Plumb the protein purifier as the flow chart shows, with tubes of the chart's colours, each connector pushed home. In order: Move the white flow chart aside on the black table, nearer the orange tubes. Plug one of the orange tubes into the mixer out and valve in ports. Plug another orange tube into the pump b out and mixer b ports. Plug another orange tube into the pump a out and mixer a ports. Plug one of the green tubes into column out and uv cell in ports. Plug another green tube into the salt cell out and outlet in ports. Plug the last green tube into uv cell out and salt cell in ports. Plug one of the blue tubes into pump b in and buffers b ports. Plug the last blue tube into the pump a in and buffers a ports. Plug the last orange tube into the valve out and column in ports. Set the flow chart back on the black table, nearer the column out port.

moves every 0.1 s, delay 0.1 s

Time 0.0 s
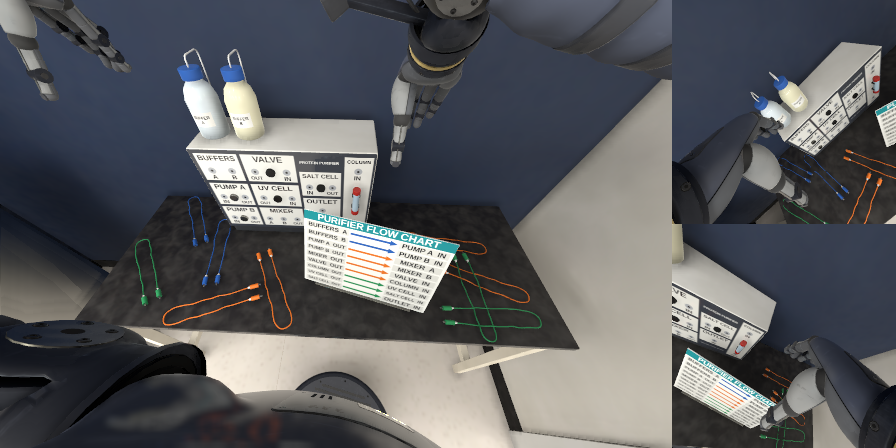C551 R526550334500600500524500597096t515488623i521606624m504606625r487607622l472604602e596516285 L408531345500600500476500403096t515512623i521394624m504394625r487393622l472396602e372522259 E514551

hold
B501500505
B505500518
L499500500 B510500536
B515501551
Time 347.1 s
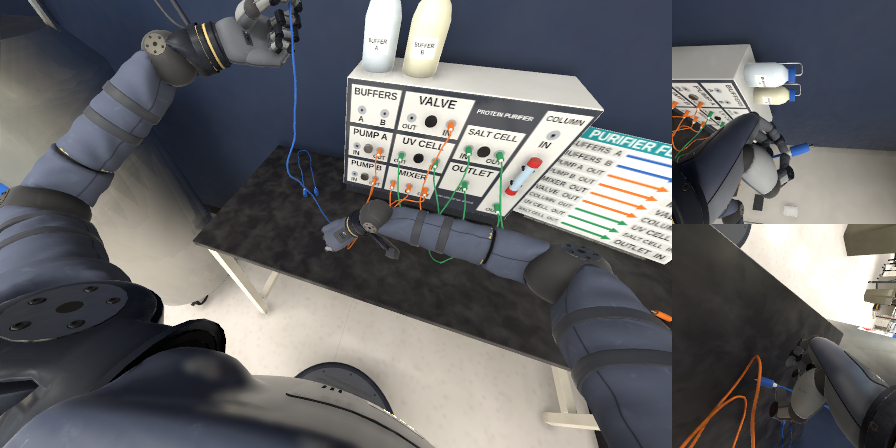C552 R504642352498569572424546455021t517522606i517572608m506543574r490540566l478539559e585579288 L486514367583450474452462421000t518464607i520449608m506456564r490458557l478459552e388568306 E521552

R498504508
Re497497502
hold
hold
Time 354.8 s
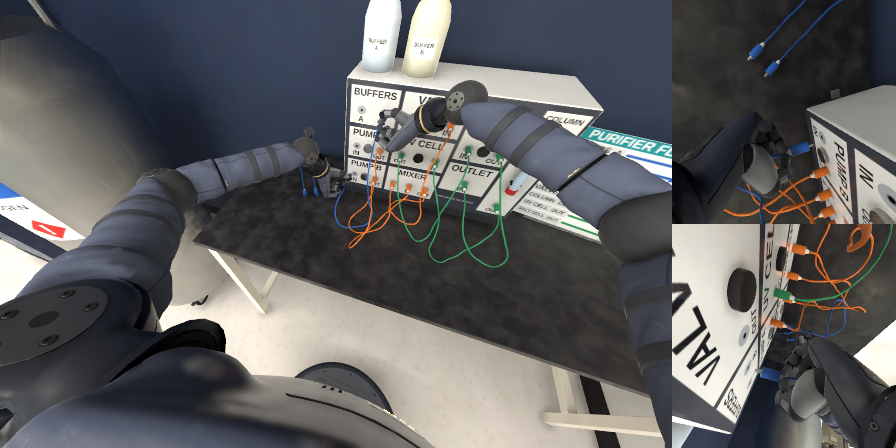C552 R526576393428503569498600493000t516536606i519552608m506545563r490543556l478542551e594554289 L513631394587544521547413487000t518463607i519449608m506455563r490457556l478458551e423578329 E521552

L508506510
L505501505t500495497i501505497
Lt500496498i501504498
L500499499500499500500m500501501r500500501
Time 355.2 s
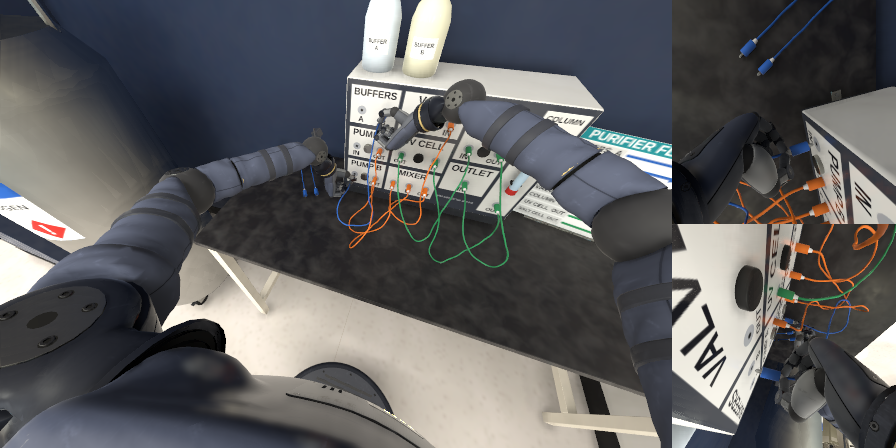C552 R526576393428503569498600493000t516536606i519552608m506545563r490543556l478542551e593554289 L515633397586546521549414489000t518464607i519449608m506455563r490457556l478458551e428578330 E521552

Lm500501502l501501501
Lr500501501
L500500500501500500500
L499500501502500499500
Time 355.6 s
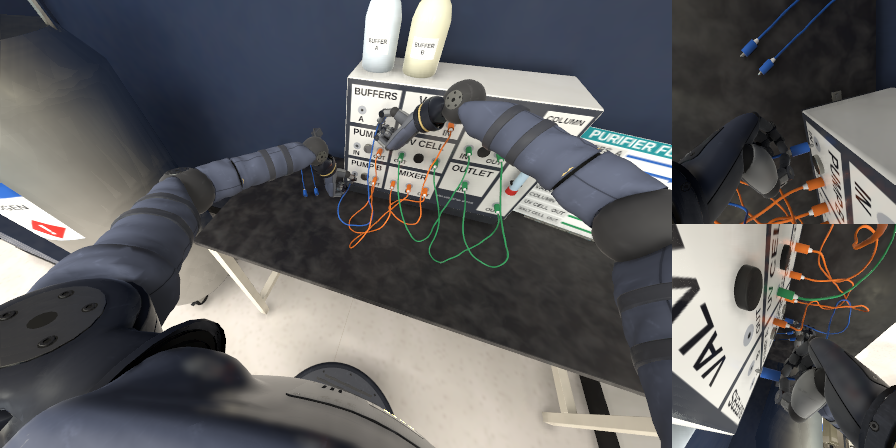C552 R526576393428503569498600493000t516536606i519552608m506545563r490543556l478542551e593554289 L515633397586546522549414489000t518464607i520449608m506456565r490458557l479459552e428578330 E521552

L499501502503501499500
L500500504
L502500506
L503499507
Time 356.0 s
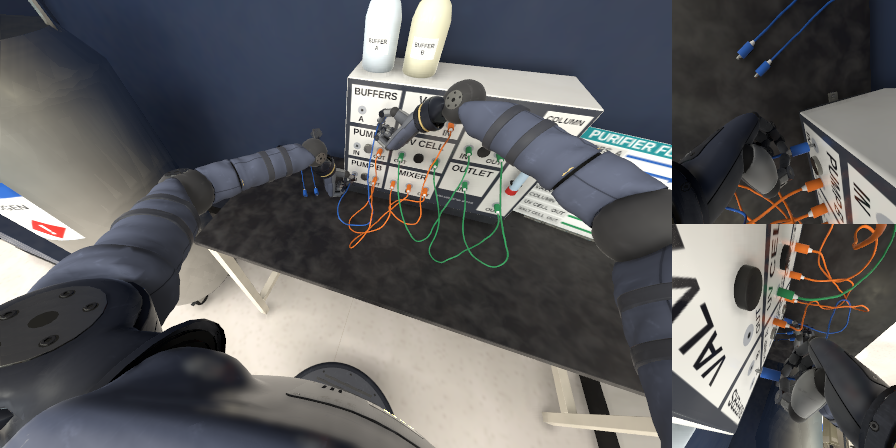C552 R526576393428503569498600493000t516536606i519552608m506545563r490543556l478542551e594554289 L515633398587545522548413487000t518464607i520448608m506456565r490458558l479459552e428579330 E521552

L504498510
L506497517t501494497i501505496
L508497519i501507496m500500499
L507495517501499499500t503493497i501508496r499499499l500499499
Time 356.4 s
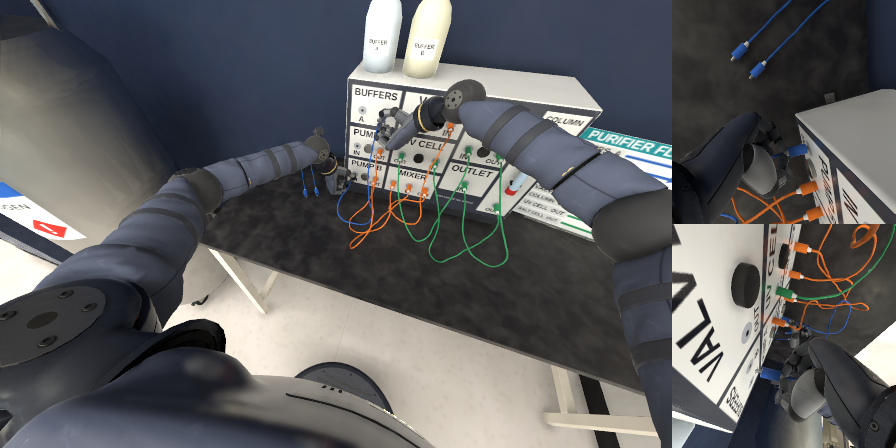C552 R526575394428503569498600494000t516536606i519552608m506545563r490543556l478542551e594554290 L517633403586545522549414487000t515463606i519447608m506456565r490458558l479459552e433579332 E521552

L505496512i501509496
L501497508t503492497m500499499
L499498503t503491496i502510495r500500499
L498499498
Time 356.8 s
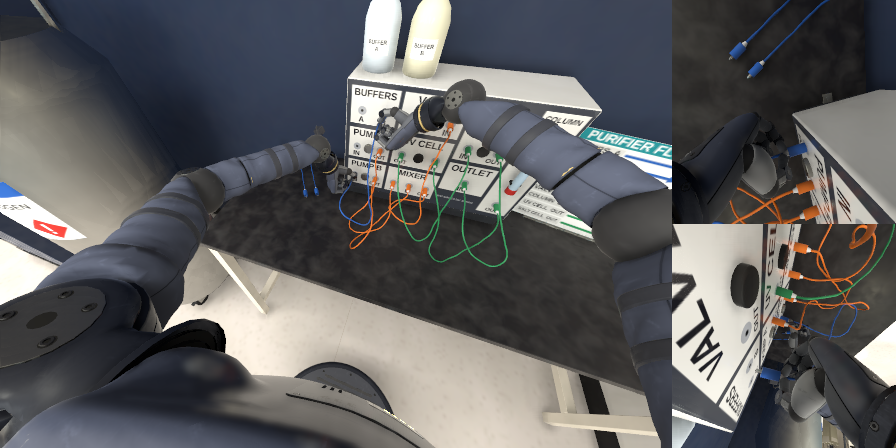C552 R526575393428503569498600494000t516536606i519552608m506545563r490543556l478542551e594554289 L516633402586545523549414487000t515463606i519447608m506455563r490457557l478458551e431579331 E521552

L498500495
L498500495
R499499499 Lt502492496i501508495
L498499498t502491496i502508495
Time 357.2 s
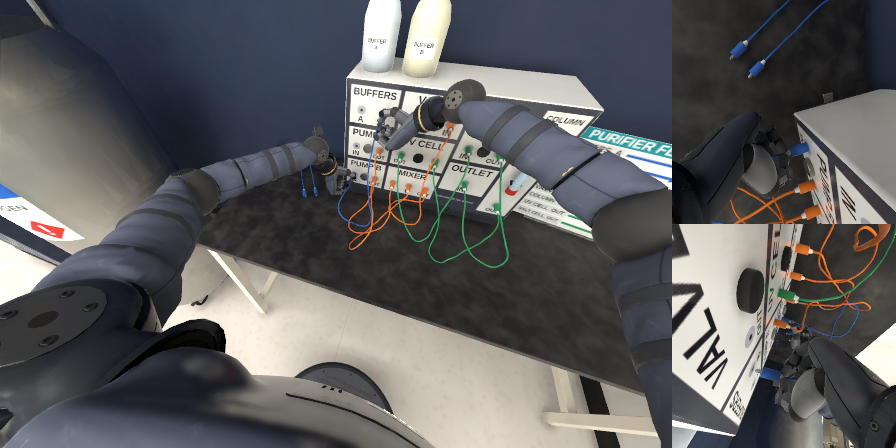C552 R526576393428503569498600493000t516536606i519552608m506545563r490543556l478542551e593554289 L516633400587545523548413487000t517463607i521448609m506455563r490457556l478458551e429579330 E521552

R499499499 L498499499
Lt501492496
Lt502492496i502509494
hold
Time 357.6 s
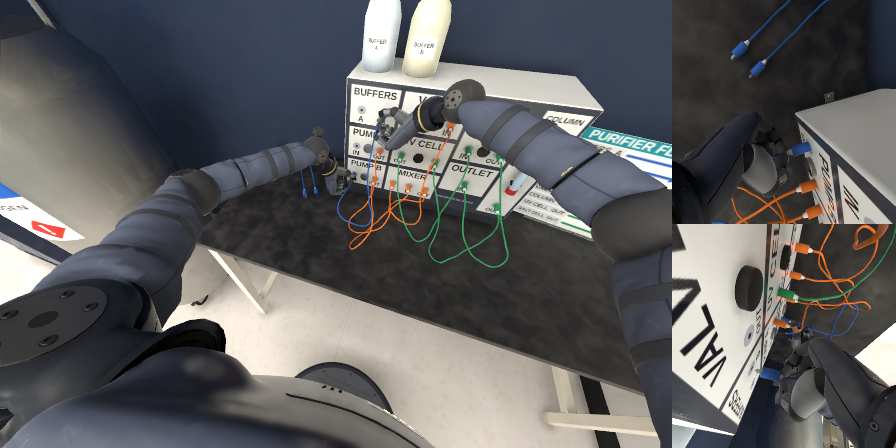C552 R526576393428503569498600493000t516536606i519552608m506545563r490543556l478542551e593554289 L516633400587545522548413487000t517462606i519449608m506455563r490457556l478458551e429579330 E521552

R500500500 L499499499
R499500502498501501500
R498500503497502501500
R498499504
R500500504
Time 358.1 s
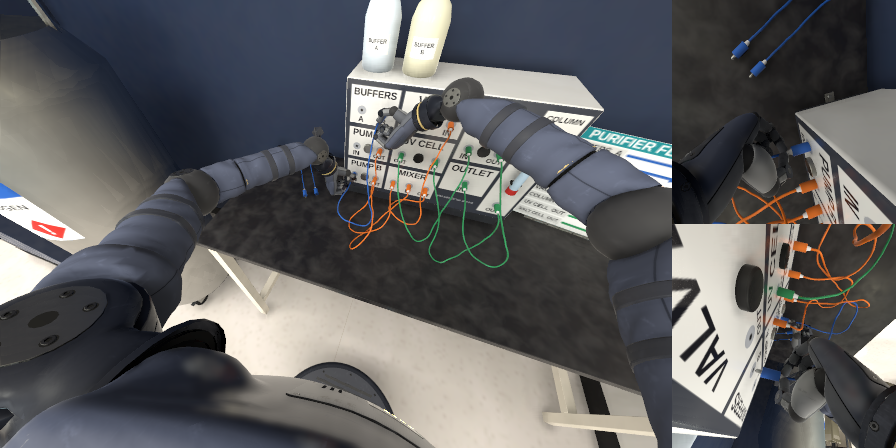C552 R526576395429504570497600491000t516536606i519552608m506545563r490543556l478542551e591553290 L516633400587545522548413487000t517462606i519449608m506455563r490457556l478458551e429579330 E521552

R501500502
R502499501
R504497500
R505497499
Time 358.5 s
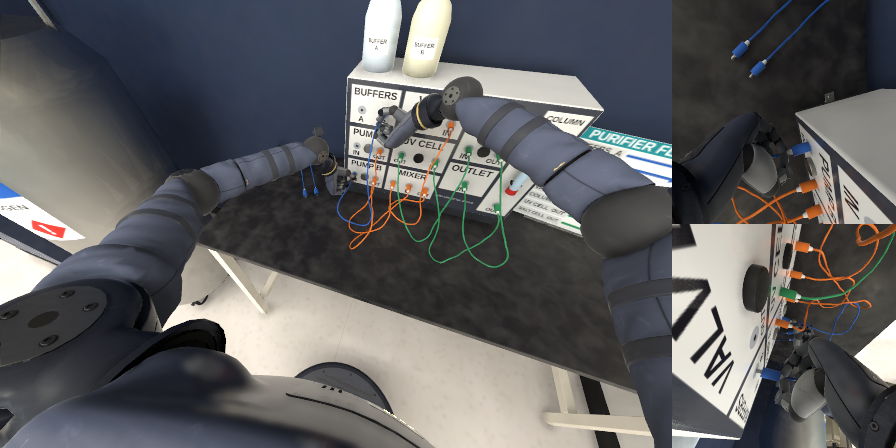C552 R526576396429504570497600491000t516536606i519552608m506545563r490543556l478542551e591554290 L516633400587545522548413487000t517462606i519449608m506455563r490457556l478458551e429579330 E521552

R506497498
R505498500
R505498504
R506499509
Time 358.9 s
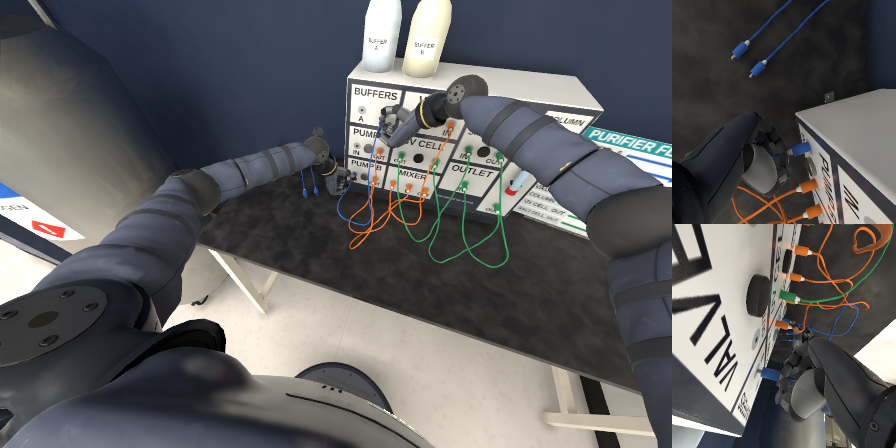C552 R528575395429504570497599491000t516536606i519552608m506545563r490543556l478542551e591553290 L516633400587545523548413487000t517462606i519449608m506455563r490457556l478458551e429579330 E521552

R510499516
R512499518
Lt501494497i501506496
R510500510 L500502501t501496498i501505497m500501502r500500501l500501501
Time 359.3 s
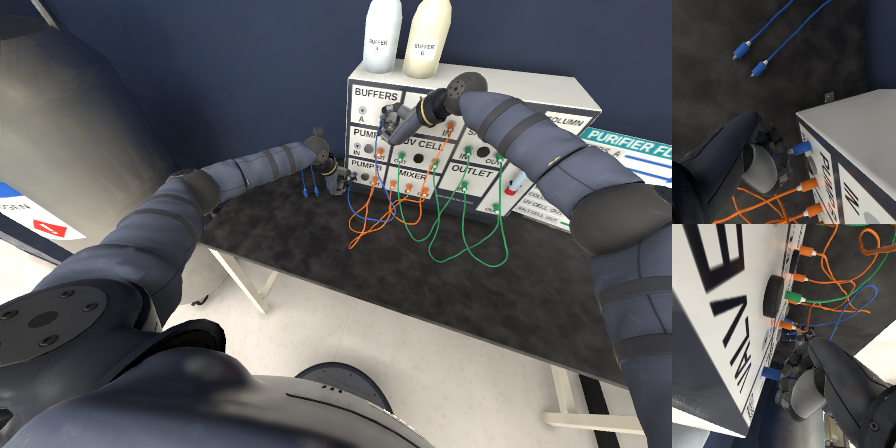C552 R529575399428505569497599490000t516537605i519554607m506545563r490543556l478542551e588554293 L516632401587544523548413486000t517462607i519449609m506455563r490457556l478458551e430580332 E521552

R508500507 Lt501495497i501506496m500501503r500501502l501501502
R505500502 Lt501494496
R502500498 Lt501493496i502507495m500500501r500500501
R500500496 Lt501495497i501506496
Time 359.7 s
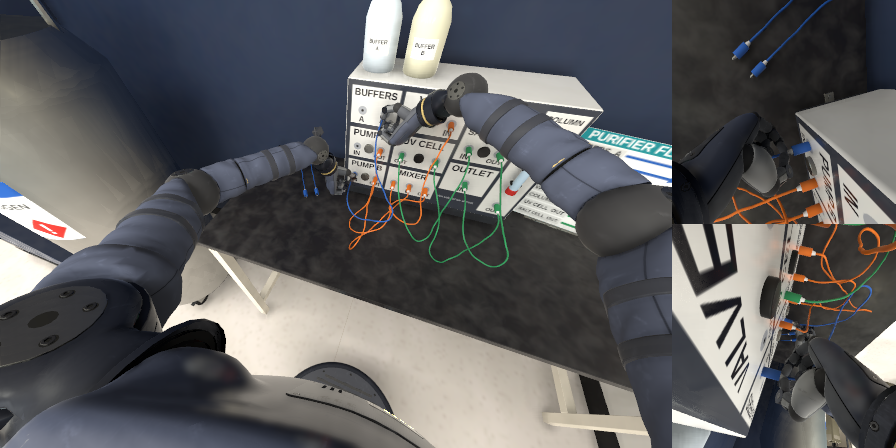C552 R529575397429504571497600491000t516537606i519553608m506545563r490543556l478542551e590554291 L516633400587545522548413487000t517462607i519450608m506456566r490458558l479459553e430579330 E521552

R500499496 Li501505497
Lm500500501r500500501
Lt501495498l500500501
Lm500500502
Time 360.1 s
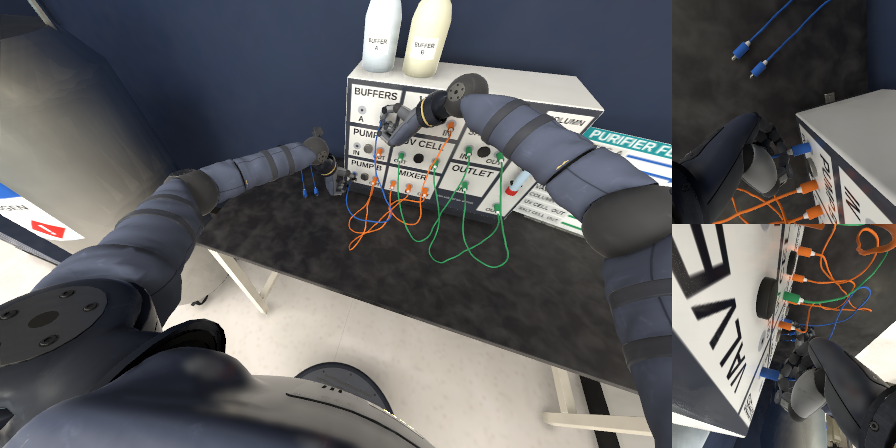C552 R528575396429504570497600491000t517536606i519552608m506545563r490543556l478542551e591553290 L515633400587545523548413487000t517462607i519450608m506456567r490458559l478459554e429579330 E521552

Rr500501500 Lr500501501
Rt501504498i501497497m500500502r500500502l500499501 L500499500t500499499i500500498m500500502r500501502l501500501
R501500497t501495501i499509500m500499507r500499504l501499503 L499498500t500508500i499488499m500500505r500502503l501502503
R501500496t500487500i498518500m500499506r500498508l501498507 Lt500513499i498480500m500500505r500502504l500501503
R502500496t499485501i497519500m500499508r500499505l500498504 L497498499t500515500i498481500m500500505e497497500
R507499493i498512500m500500506l500499502 L491495498r500500502l500500502e491493500
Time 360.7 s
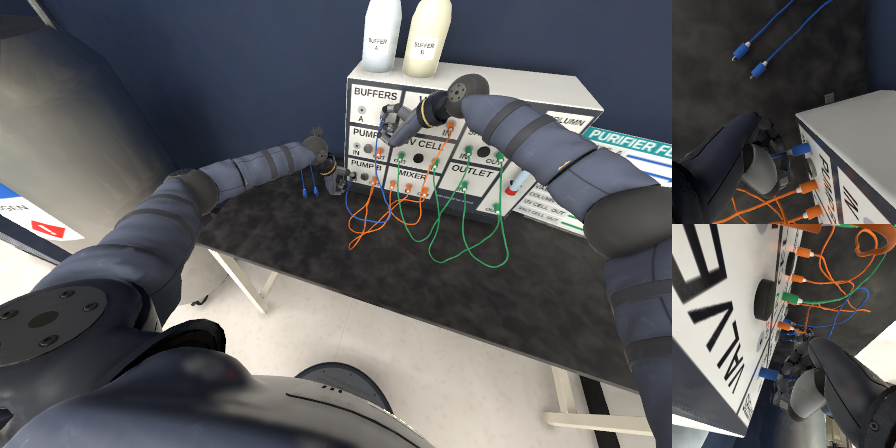C552 R529575396429504570497600491011t517528607i518565608m506544569r490541562l479540556e592553290 L515633400586545523548413487011t517471606i518435608m506456572r490460563l478461557e429579330 E521552

R514499487t499496500i499504500r500500502l500500502 L482490497i499496500r500500502
R523498477501497497500t500499499 L472480492501505501500t500501500l500500502
R530497467502493493500r500500502 L466469487504510503500r500499501
R534493457504489489500r500500502l500500501 L467458479506515505500r500499501
